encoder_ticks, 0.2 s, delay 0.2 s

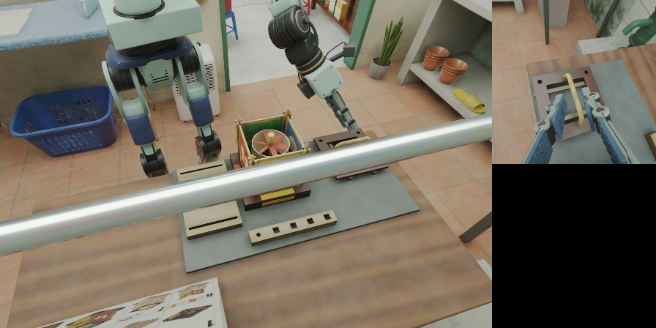R joints -65 64 -51 100 -64 -46 -134, 586 375 927, 41 47 -78, 91 -23 34, 28. Torso joints 443. Camera 978 -85 1434, -58 26 -77, 42 91 -1
1304,2776,1465,3185,1325,1525,525,28,443

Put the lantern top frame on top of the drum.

1320,2810,1473,3134,1299,1525,522,28,443
